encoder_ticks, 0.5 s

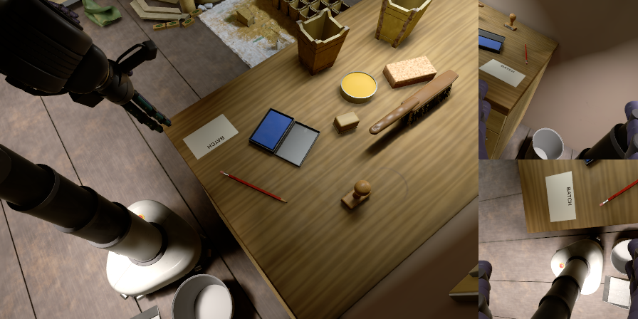R joints 166 -8 -47 143 64 -42 18, 228 -280 313, 38 14 -91, -35 -89 -28, 83, tips 0 -50 96, 8 49 97, -8 49 97. L joints 112 40 21 96 33 -67 -34, 301 105 248, -19 -96 -19, -94 12 33, 83, tips 0 50 96, 8 -49 97, -8 -49 97. Torso joints 493. Camera 105 -571 628, 32 33 -89, 57 -82 -10
3940,1953,1513,3672,2776,1569,2248,83,0,-50,96,8,49,97,-8,49,97,3320,2498,2289,3135,2427,1281,1660,83,0,50,96,8,-49,97,-8,-49,97,493

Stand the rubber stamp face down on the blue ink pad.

3940,1953,1512,3674,2776,1570,2246,83,0,-50,96,8,49,97,-8,49,97,3318,2500,2291,3136,2425,1283,1660,83,0,50,96,8,-49,97,-8,-49,97,441
